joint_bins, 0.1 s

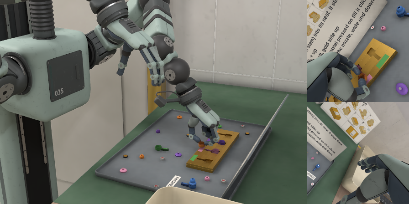R joints 154 27 57 84 72 -25 -36, 529 -190 278, 0 0 -100, 100 0 0, 81, tips 13 -10 103, 18 89 104, 3 90 105, -11 90 102. L joints 130 2 47 91 49 -7 0, 564 35 33, -7 2 -100, -100 -4 7, 5, tips 15 -26 91, 15 -50 92, 5 -37 56, -8 -35 50. Torso joints 519. Base. Camera 1019 -879 549, -52 78 -36, 84 55 -1

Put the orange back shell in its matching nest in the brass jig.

128 128 128 128 128 128 128 255 128 128 128 128 128 128 128 128 128 128 128 128 128 126 127 125 135 125 138 0 128 128 128 128 128 128 128 128 128 128 128 128 128 128 128 128
